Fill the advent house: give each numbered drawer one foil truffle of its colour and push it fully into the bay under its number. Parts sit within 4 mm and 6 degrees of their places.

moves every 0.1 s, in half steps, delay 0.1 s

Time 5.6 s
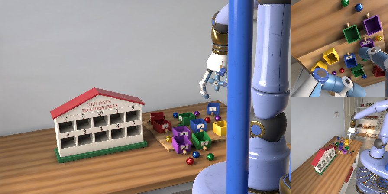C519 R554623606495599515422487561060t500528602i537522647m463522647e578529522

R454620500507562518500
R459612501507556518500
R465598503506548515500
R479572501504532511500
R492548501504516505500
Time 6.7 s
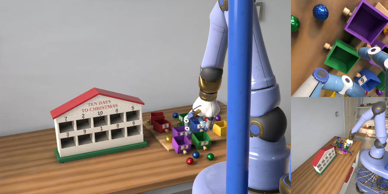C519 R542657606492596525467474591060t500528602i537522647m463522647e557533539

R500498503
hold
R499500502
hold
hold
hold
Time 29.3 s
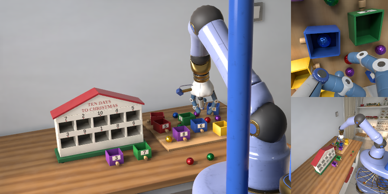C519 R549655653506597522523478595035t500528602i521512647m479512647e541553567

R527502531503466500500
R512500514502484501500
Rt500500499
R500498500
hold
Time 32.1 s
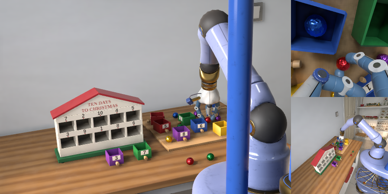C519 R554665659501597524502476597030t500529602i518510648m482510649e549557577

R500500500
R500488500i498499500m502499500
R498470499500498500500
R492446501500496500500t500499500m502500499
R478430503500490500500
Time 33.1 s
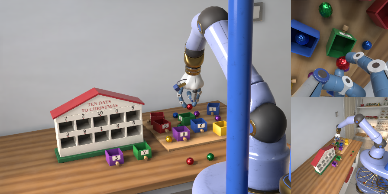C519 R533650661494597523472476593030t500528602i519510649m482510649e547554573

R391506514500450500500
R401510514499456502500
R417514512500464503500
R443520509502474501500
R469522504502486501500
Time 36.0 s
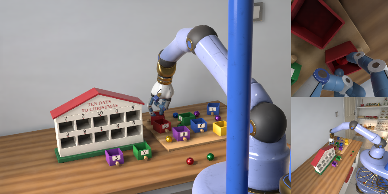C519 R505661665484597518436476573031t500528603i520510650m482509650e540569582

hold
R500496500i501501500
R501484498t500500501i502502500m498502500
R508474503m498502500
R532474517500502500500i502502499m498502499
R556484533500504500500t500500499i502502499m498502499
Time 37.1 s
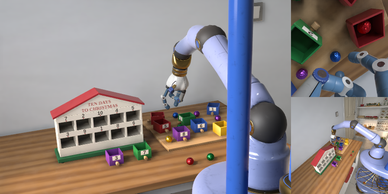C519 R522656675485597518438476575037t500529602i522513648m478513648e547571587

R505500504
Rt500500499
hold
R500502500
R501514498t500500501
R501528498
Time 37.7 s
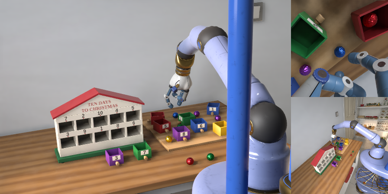C519 R524656676485597518439476576036t500529602i521513647m479512647e548571588

R500536500
R500540500
R500530497t500500499
R498516499
R500508500
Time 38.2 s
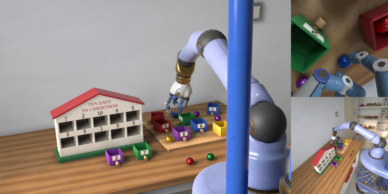C519 R524665676485597518439476576036t500529602i521513647m479512647e548574589

hold
R500500500t500500501
hold
Ri498498501m503499501
Rt500500499
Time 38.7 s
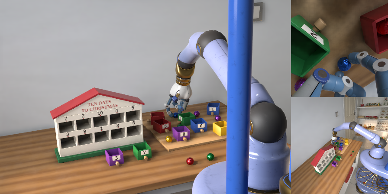C519 R524666676485597518439476576036t500529603i521513647m479512647e548575590

hold
Ri497499501m503499501
Rt500500501i497499500m503498500
hold
Ri497499500m502498500
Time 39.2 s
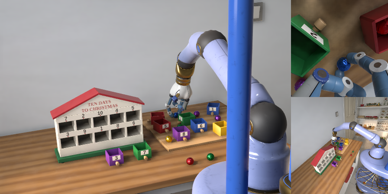C519 R524665676485597519439476576032t500529602i519511648m482511648e548575589

Rm503499500
Rt500500499
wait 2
R500484500i498499500m502499500
R503466500t500500501
R513440503
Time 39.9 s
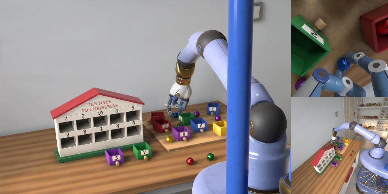C519 R524664676485597518439476576031t500529602i519510649m482510649e548574589

R531428509m502500499
R568442520500502500500t500499500i498500499
R600470527
R617488532500504500500
R618498533
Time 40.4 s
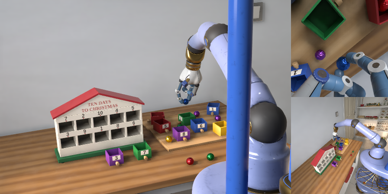C519 R538651679485597519440476576030t500528603i519510649m482510649e556570589

R608506530500502500500
R595512528500502500500
R564520519
R535524510500502500500
R512514504
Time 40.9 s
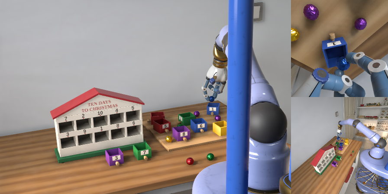C519 R564653687485597519442476578030t500528603i519510649m482510649e569576595

hold
R500500500
hold
R500502500t500501500
R500512497
R499522494500502500500
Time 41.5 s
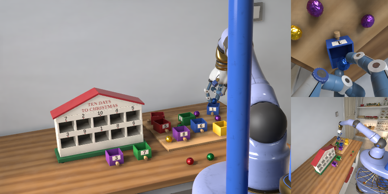C519 R566655687485597519442476578030t500528603i519510649m482510649e570578595

R500524497
R500522500
R500514500
hold
hold
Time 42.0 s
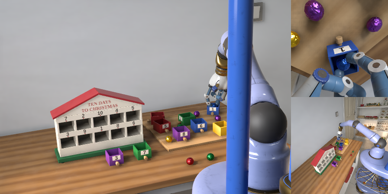C519 R566661687486597519443476578031t500529603i519510649m482510649e570579596

hold
Ri503503499m498501500
Rm496502500
Ri503504499m495503500
Ri503502499m498501500
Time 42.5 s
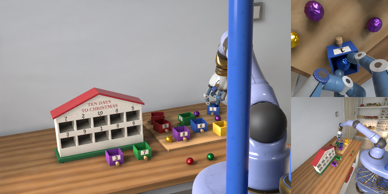C519 R566661687486597519443476578034t500529603i520512648m480511649e570579596

Ri501500499m501500500
Ri502499499m502499500
Ri502499499m503498500
Ri500499499m501499500
Ri499500500
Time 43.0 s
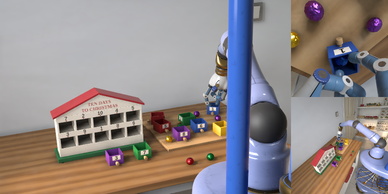C519 R566661687486597519443476578035t500529603i523512646m481511649e570579596

hold
hold
R502482497500502500500m499500500
R507468490500510500500
R521472466498532499500m499501499e480446470
R536484440498556499500t500500499m498502499
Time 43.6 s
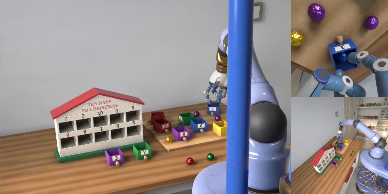C519 R567656685487597520448476582035t500529603i522512647m480511649e570576594

R546492427498568499500
R546498427500570500500
R534502446500554500500t500500501m500500499
R522502464500536500500m500500499
R513502483498518499500
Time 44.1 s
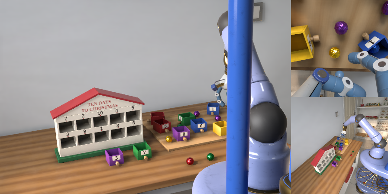C519 R577655668499597524497476597036t500529602i521512647m479512647e563558582

R505500494
Rt500499499
hold
R500502500
R497514500
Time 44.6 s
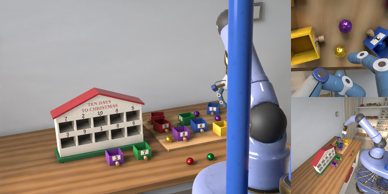C519 R578656667500597524502476597035t500528602i521512647m479512647e562557581

R496528502t500500501
R499536502
R500538500
R500530500t500500499
R498518499
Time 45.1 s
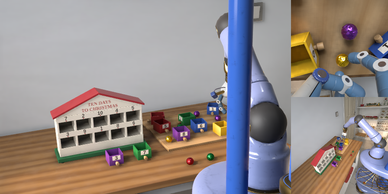C519 R578664667500597524502476597035t500528603i521512647m479512647e562560584

R500508500
Rt500500501
hold
hold
hold
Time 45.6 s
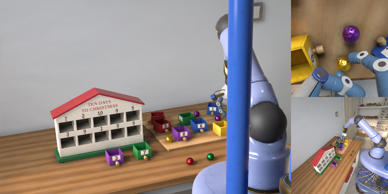C519 R578665667500597524502476597035t500528603i521512647m479512647e562561584

Rt500500499i498498501m503499501
hold
Ri497499500
Ri497499500m502498500
Rm502498500
Ri497498500m502498500
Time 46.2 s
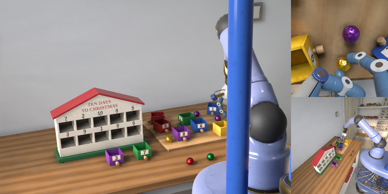C519 R578665667500597524502476597031t500528602i519511647m481511648e562561584

Rm503499500
Ri497499500
Rt500500499m503500500
Ri497499500m504500500
Rt500500501
Ri497500500
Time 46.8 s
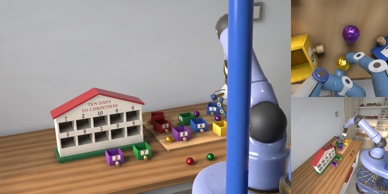C519 R578665667500597524502476597030t500528601i518510649m482510649e562561584

R500498500t500501500i498500500
R500484500t500500501i499500500m502500500
R500466497t500500499
R502448481500506500500t500499500
R506440459500512500500
R508462433500518500500
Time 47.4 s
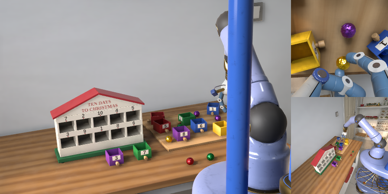C519 R578659666501597524504476597030t500528602i519510649m482510650e562558581

R512492416498522499500
R512506426498520499500
R508506450498514499500
R504504475
hold
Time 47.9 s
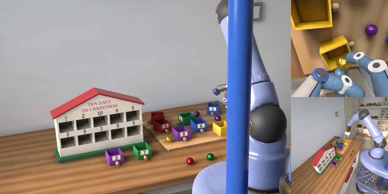C519 R581655649505597524519476595030t500527602i519510649m482510650e560547569

hold
hold
R500510500500502500500t500501500
R500522500
R500526500
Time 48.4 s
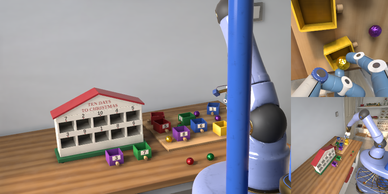C519 R581656647505597523520476595030t500528602i519510649m482510650e560547569

R500522500
R500512500
hold
hold
hold
Ri503503499m498501500
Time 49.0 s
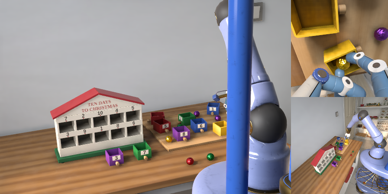C519 R581660648506597523520476595031t500529602i519510649m482510650e560549571

Rm496502500
Ri503503499m495503500
Ri504502499m498501500
Ri501500499m501500500
Ri502500498m502499500
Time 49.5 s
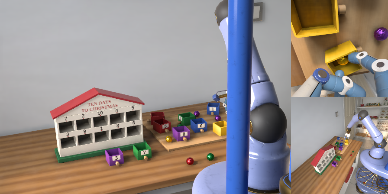C519 R581660648505597523520476595036t500529602i521513648m479512650e560549571

Ri500499498
Ri500499499m500500499
Rm498501499
Ri499500501m496502499
Rm497501499
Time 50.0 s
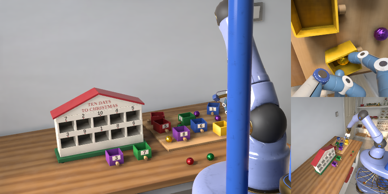C519 R581660648505597523520476595035t500529602i522512646m480512649e560549571

Rm499500499
Rm501499498
R500498500
R500486500m500500499
R494474505
R473474525
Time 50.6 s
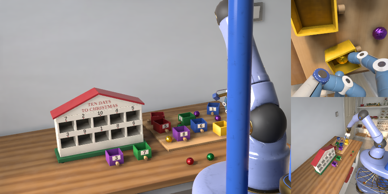C519 R581658648505597523520476595035t500529602i521512647m479512646e560548571

R452484546500498500500t500500499
R439494556t500499500
R440500555t500500501e465536529
R450502545t500500501e472532524
R467502530502498501500e483522515
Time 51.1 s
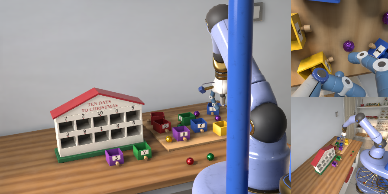C519 R567656660505597523519476595036t500528602i521512647m479512646e553553575

R485500513
Rt500500499
hold
R500500500
R500502500t500500501
R500514500
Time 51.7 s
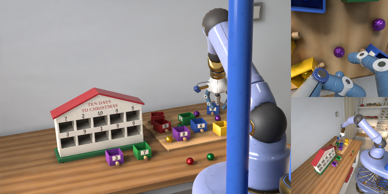C519 R564656663505597524519476595036t500528602i521512647m479512646e551556577

R501528498
R501538498
R501540498t500500499
R500530500500500500500
R497518500
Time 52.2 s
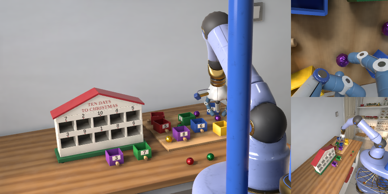C519 R564664663505597523519476595036t500529602i521512647m479512646e551559579

hold
R500500500t500500501
hold
hold
Rt500500499i498498500m502498500
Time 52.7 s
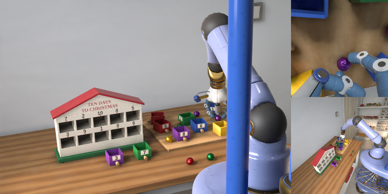C519 R564665663505597523519476595036t500529603i521512647m479512646e551560580

hold
Ri497499501m503499501
Rt500500501i497499501m503499501
hold
Ri498498500m503498500
Ri498498500m502498500
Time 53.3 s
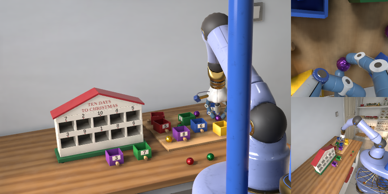C519 R564665663505597523519476595031t500529603i518511648m482511648e551560580

Rt500500499m503498500
Ri497499500
Rm503499500
Rm503500500
Rt500500501m504500500
R500498500m502499500
R500486500i498500499m501499499
R498468499m501499499
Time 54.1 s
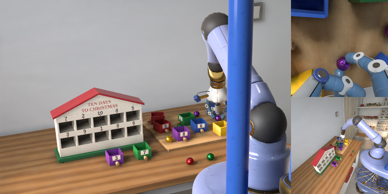C519 R564665663505597523519476595030t500529603i518510649m483510649e551560580

R490442490500502500500t500499500
R475430476500506500500i499500500
R449444451500514500500
R425470430498522499500
R411484416498524499500
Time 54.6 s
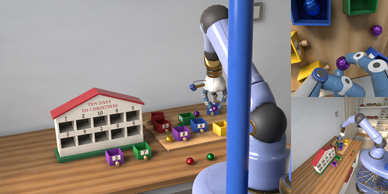C519 R558652657505597524524476594030t500528603i518510649m482509649e548552571

R409492412498524499500
R409500412497526500500
R409508415497526500500
R415512420498522499500e450500441
R428514430498520499500
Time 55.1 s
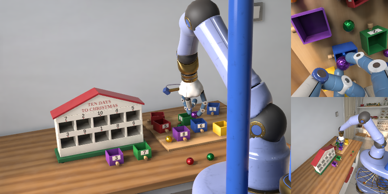C519 R534650635510597522544476586030t500528603i518510649m482509649e535546552

R451520452498514499500
R474524475500508500500
R490516493
R497506498499500502500
hold
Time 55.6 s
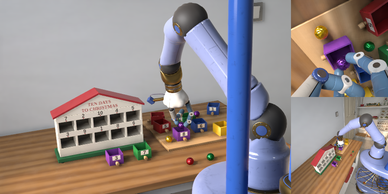C519 R523655624513597520553476581029t500527603i518510649m482509649e527548545

hold
R499510502t500501500
R498520503
R499524502
R500520500
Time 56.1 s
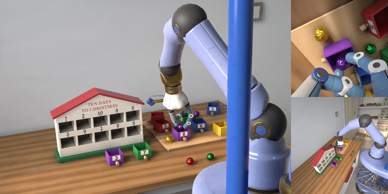C519 R522657624513597520553476581030t500528603i518510649m482509649e527549546

R500512500
hold
hold
hold
Ri503502500m497502500
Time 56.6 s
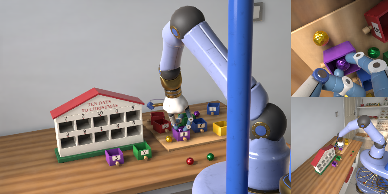C519 R522660624513597520553476581030t500529603i518510649m482509649e526550547

Ri505503500m496503500
Rm495503500
Ri501501500m499501500
Ri499499500m501499500
Ri497498500m502498500
Ri498499500m502498500
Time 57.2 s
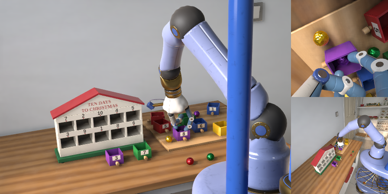C519 R522660624513597520553476581035t500529603i522512649m479511648e526550547

Rm501499500
hold
Ri501501499m499501499
Ri502501499m498502499
hold
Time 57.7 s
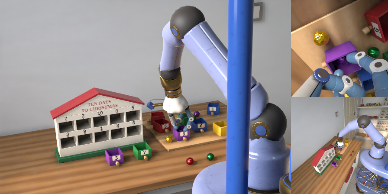C519 R522660624513597520553476581033t500529603i520511648m481510648e526550547

R500498500i501501499
R500484500500502500500m499501499
R497472498499506502500
R488474493498526503500
R476482489495548506500
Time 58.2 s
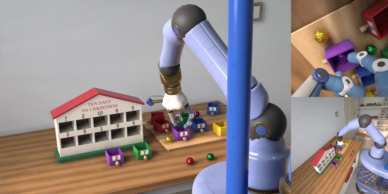C519 R522656624513597519557477579035t500529603i521512647m479512647e527549546

R464492485494566508500t500500499
R461498482493574510500
R462502484494570508500
R468502486495560506500t500500501
R479500489496546502500
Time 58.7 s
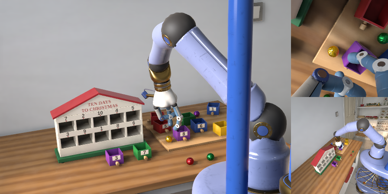C519 R513655619513599506593486533036t500529602i521512647m479512647e520554545

R486500492497530500500
R492500497499514502500
Rt500500499
hold
hold
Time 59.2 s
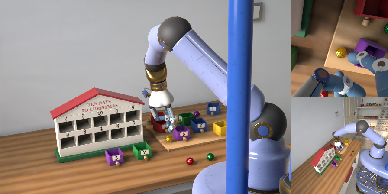C519 R510655618513599502598487515036t500529602i521512647m479512647e517557545

R500514500
R500530500
R499540502e483522509
R500540500
R500530500500500500500
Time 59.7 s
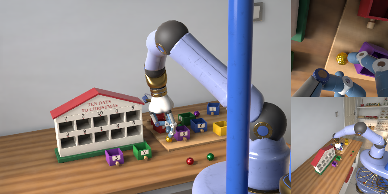C519 R510662618513599502598487515036t500529602i521512647m479512647e515559546

R502518501
hold
hold
hold
hold
Ri497499501m503499501
